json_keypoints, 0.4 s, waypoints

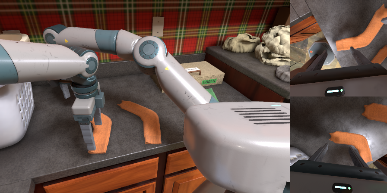R 724 -29 95, -3 -1 -100, -96 -29 3, 88. L 483 4 93, 3 -2 -100, 77 -64 4, 98. Base. Camera 65 163 524, 61 -56 -55, -66 -75 2
{"right": {"points": [727.7, -27.1, 214.5, 775.3, -13.1, 92.7, 672.3, -44.0, 96.4]}, "left": {"points": [479.2, 7.0, 212.4, 528.0, -33.9, 94.7, 437.3, 42.2, 90.3]}, "base": [0.0, 0.0, 0.000]}

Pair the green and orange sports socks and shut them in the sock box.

{"right": {"points": [768.4, -38.7, 155.7, 799.3, -29.3, 34.7, 731.0, -50.8, 36.8]}, "left": {"points": [481.6, 8.3, 154.7, 512.4, -18.0, 36.2, 457.7, 28.7, 33.4]}, "base": [-0.3, 0.1, 0.000]}
